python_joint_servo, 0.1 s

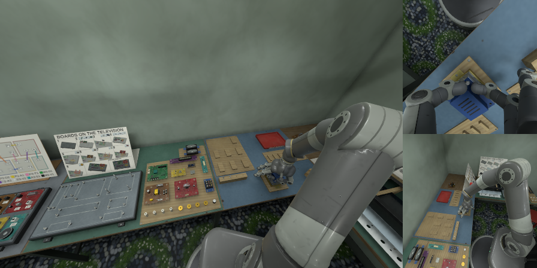R joints 28 30 8 116 -20 41 -90, 504 -182 73, -2 -2 -100, 40 92 -3, 7, tips 0 -17 158, 30 104 172, 0 12 159, -30 104 172. Torso joints 755. Base. Camera 22 172 824, 72 14 -68, 20 -98 0
arm.servo_j([0.485, 0.525, 0.135, 2.017, -0.355, 0.723, -1.575])
arm.gripper.move(0.007)
arm.move_thumb(0.000, -0.017, 0.158)
arm.move_index(0.030, 0.104, 0.172)
arm.move_middle(0.000, 0.012, 0.159)
arm.move_ring(-0.030, 0.104, 0.172)
torso.move(0.755)
base.move(0.000, 0.000, 0.000)

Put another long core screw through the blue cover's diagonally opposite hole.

arm.servo_j([0.432, 0.495, 0.115, 2.034, -0.332, 0.740, -1.453])
arm.gripper.move(0.015)
arm.move_thumb(0.000, -0.021, 0.158)
arm.move_index(0.030, 0.117, 0.163)
arm.move_middle(0.000, 0.018, 0.159)
arm.move_ring(-0.030, 0.117, 0.163)
